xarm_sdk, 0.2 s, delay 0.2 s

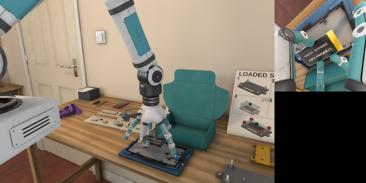R 429 -277 62, 2 -1 -100, 97 -23 2, 49, tips 0 -34 134, 98 -32 140, 18 25 133, -18 25 133, -98 -32 140. Base. Camera -210 -449 442, 91 32 -27, 32 -95 -4
arm.set_servo_cartesian([429.4, -276.5, 61.7, 178.8, 0.1, 76.5])
arm.set_gripper_position(261)
arm.move_thumb(0.0, -34.0, 134.4)
arm.move_index(97.9, -31.7, 140.4)
arm.move_middle(18.4, 25.5, 132.8)
arm.move_ring(-18.3, 25.5, 132.7)
arm.move_little(-97.5, -31.9, 140.2)
base.move(0.0, 0.0, 0.0)

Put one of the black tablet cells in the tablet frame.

arm.set_servo_cartesian([414.8, -290.9, 45.1, 180.1, 0.1, 76.7])
arm.set_gripper_position(180)
arm.move_thumb(0.0, -28.8, 132.3)
arm.move_index(97.8, -31.6, 140.5)
arm.move_middle(18.0, 22.8, 131.9)
arm.move_ring(-18.0, 22.8, 131.7)
arm.move_little(-97.2, -31.9, 140.4)
base.move(0.0, -0.1, 0.0)
